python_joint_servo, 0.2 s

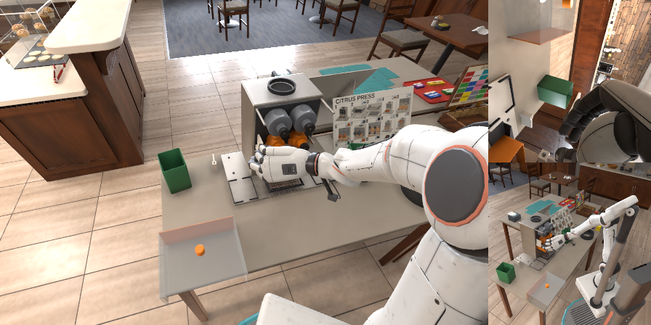R joints -10 14 127 -71 -68 -13, 558 302 241, 71 53 -47, -63 78 -6, 18, tips 21 47 177, 33 86 178, 9 86 178, -14 57 93, -30 56 84. Torso joints 501. Base. Camera 16 184 827, 63 23 -74, 34 -94 0
arm.servo_j([-0.168, 0.240, 2.218, -1.242, -1.193, -0.221])
arm.gripper.move(0.018)
arm.move_thumb(0.021, 0.047, 0.177)
arm.move_index(0.033, 0.086, 0.178)
arm.move_middle(0.009, 0.086, 0.178)
arm.move_ring(-0.014, 0.057, 0.093)
arm.move_little(-0.030, 0.056, 0.084)
torso.move(0.501)
base.move(0.000, 0.000, 0.000)

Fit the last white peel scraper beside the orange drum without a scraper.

arm.servo_j([-0.279, 0.185, 2.251, -1.249, -1.004, -0.049])
arm.gripper.move(0.031)
arm.move_thumb(0.022, 0.041, 0.177)
arm.move_index(0.033, 0.092, 0.178)
arm.move_middle(0.009, 0.093, 0.178)
arm.move_ring(-0.015, 0.057, 0.093)
